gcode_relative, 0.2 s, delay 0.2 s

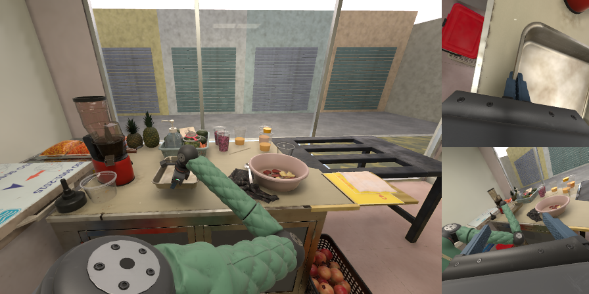R 701 -75 1217, -9 99 -7, 97 7 -21, 110. L 375 790 893, -25 41 -88, 57 79 21, 3. Camera 120 74 1393, 56 73 -38, 79 -61 -1

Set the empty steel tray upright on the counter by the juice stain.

T1 G91 G1 X0.0 Y0.4 Z0.0
T2 G91 G1 X-1.6 Y1.1 Z-21.4 A0.0 B0.1 C-0.2 S0.0
